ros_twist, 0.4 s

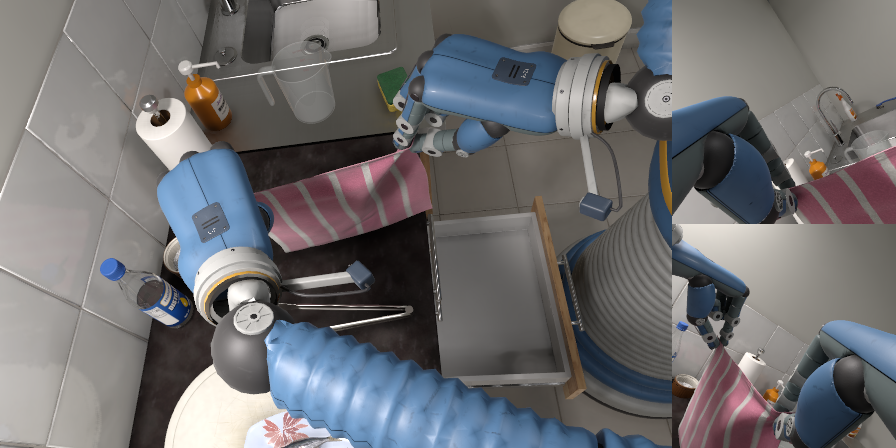R 656 49 1211, 53 -26 -81, 71 -38 59, 0, tips 22 57 196, 32 77 199, 11 72 102, -18 69 90. L 905 113 1209, 26 -53 -81, -36 72 -59, 0, tips 25 -56 197, 31 -79 199, 11 -72 102, -18 -69 90. Camera 645 490 1774, 18 -48 -86, -98 0 -20

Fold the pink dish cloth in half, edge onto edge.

right_twist: {linear: {x: 0.038, y: 0.084, z: 0.042}, angular: {x: 0.03, y: 0.04, z: -0.27}}
right_gripper: {position: 0.000}
right_thumb: {thumb_x: 0.000, thumb_y: 0.000, thumb_z: 0.000}
right_index: {index_x: 0.000, index_y: 0.000, index_z: 0.000}
right_middle: {middle_x: 0.000, middle_y: 0.000, middle_z: 0.000}
right_ring: {ring_x: 0.000, ring_y: 0.000, ring_z: 0.000}
left_twist: {linear: {x: 0.050, y: -0.033, z: 0.044}, angular: {x: 0.04, y: -0.02, z: -0.20}}
left_gripper: {position: 0.000}
left_thumb: {thumb_x: 0.000, thumb_y: 0.000, thumb_z: 0.000}
left_index: {index_x: 0.000, index_y: 0.000, index_z: 0.000}
left_middle: {middle_x: 0.000, middle_y: 0.000, middle_z: 0.000}
left_ring: {ring_x: 0.000, ring_y: 0.000, ring_z: 0.000}
